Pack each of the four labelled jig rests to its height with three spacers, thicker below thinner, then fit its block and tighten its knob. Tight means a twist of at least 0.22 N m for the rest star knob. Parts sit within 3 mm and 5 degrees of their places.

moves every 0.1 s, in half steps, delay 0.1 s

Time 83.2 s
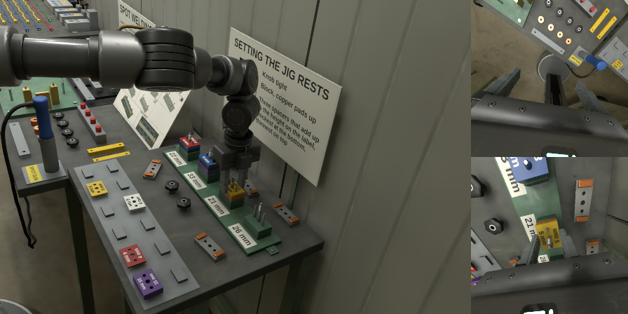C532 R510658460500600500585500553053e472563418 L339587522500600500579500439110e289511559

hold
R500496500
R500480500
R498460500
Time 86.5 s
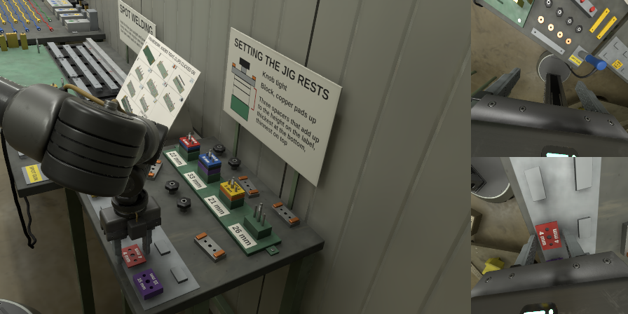C532 R458668407500600500584500553050e461568355 L339587522500600500579500439110e289511559

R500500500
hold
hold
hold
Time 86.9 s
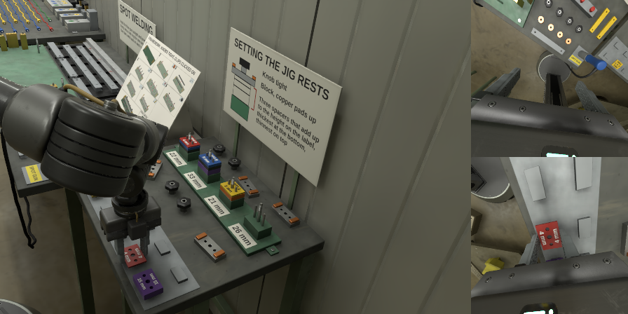C532 R458668407500600500585500553039e461568355 L339587522500600500579500439110e289511559

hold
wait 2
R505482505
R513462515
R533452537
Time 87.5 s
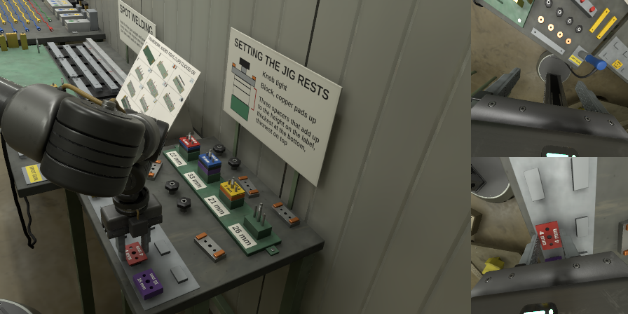C532 R459664408500600500585500553040e461567355 L339587522500600500579500439110e289511559

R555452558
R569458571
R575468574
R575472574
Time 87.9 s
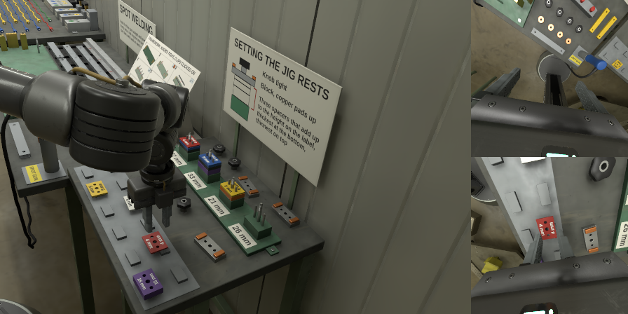C532 R473655423500600500585501553028e467564367 L339587522500600500579500439110e289511559

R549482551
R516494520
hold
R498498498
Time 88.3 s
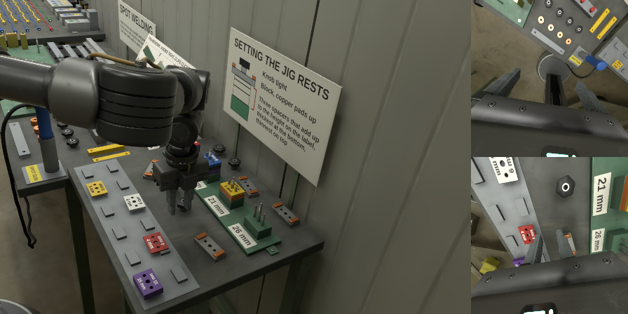C532 R480653429500600500585500553028e469562374 L339587522500600500579500439110e289511559

hold
hold
R489508492
R478518477500502500522
